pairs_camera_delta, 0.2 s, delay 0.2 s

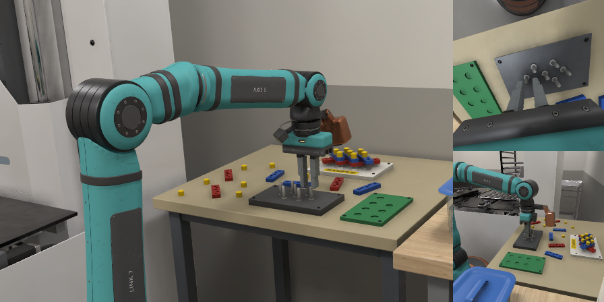R 197 74 1616, 8 96 25, -79 -9 60, 18. Camera 549, -8 -96 -25

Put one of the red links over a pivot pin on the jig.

position x=-59 y=-38 z=+75 rotation rx=+0.9 ry=+12.1 rz=+3.1 grip=+35
